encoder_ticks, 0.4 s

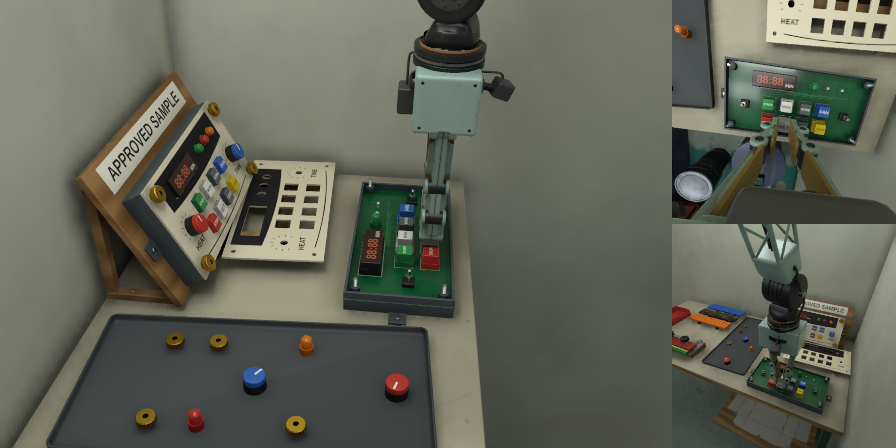R joints 13 35 120 0 25 -13, 660 -145 74, 0 0 -100, 0 -100 0, 21. Torso joints 145. Base. Camera 706 673 604, 10 -83 -56, -99 -12 0
2196,2444,3417,2049,2329,1900,21,145,0,0,2048

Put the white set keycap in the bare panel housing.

2196,2450,3420,2050,2320,1899,11,145,0,0,2048
